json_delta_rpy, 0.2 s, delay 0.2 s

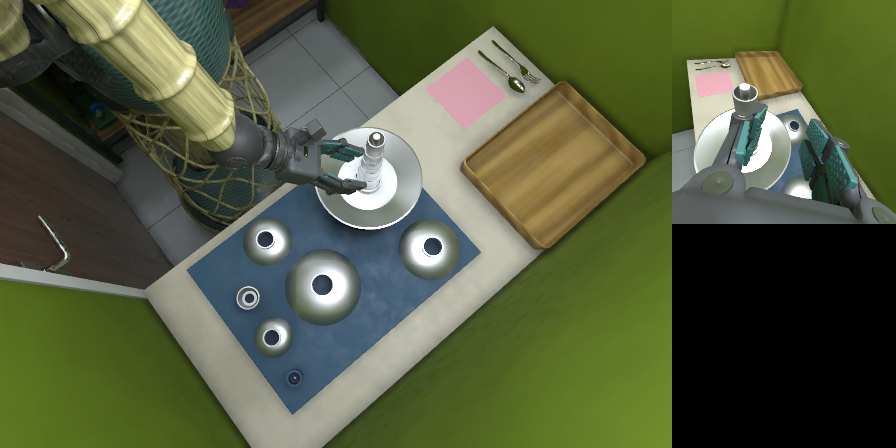R 578 119 378, 48 63 -61, 80 -60 0, 54. Camera 780 -78 1116, -18 15 -97, 63 78 0

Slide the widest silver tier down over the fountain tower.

{"arm": {"position": {"x": 12.5, "y": -27.7, "z": -37.1}, "rotation": {"roll": 0.2, "pitch": -0.6, "yaw": -2.2}, "grip": 0.75}}
